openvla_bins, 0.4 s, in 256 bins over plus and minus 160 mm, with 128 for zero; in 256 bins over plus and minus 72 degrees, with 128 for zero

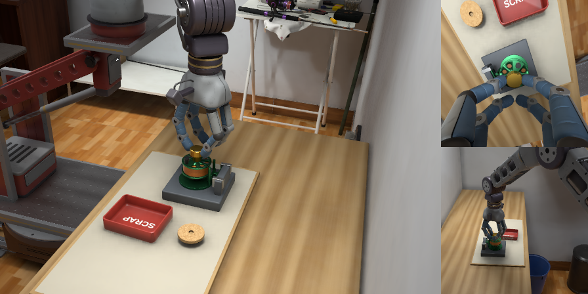R -33 -7 906, -4 86 51, -80 -34 50, 21, tips 19 -19 146, 18 19 147, -18 9 144, -18 -9 144. Base. Camera 561, 4 -86 -51

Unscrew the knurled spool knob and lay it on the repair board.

116 127 129 132 51 83 12 128 130 127 128 125 127 128 126 128 128 130 128 128 128 128
